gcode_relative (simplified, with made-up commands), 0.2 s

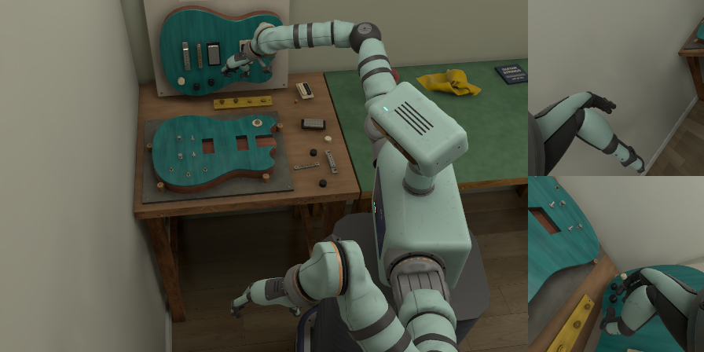R 497 -595 157, 6 -23 -97, 100 8 5, 14, tips 14 21 90, 14 58 92, 6 36 62. L 347 343 415, 0 0 -100, -100 0 0, 81, tips 13 10 103, 18 -89 104, 3 -90 105. Base. Camera 345 726 1223, 2 -65 -76, -100 -6 2

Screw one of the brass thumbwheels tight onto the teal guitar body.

T1 G91 G1 X-3.4 Y4.2 Z-1.7 A0.9 B1.1 C0.8 S14.7
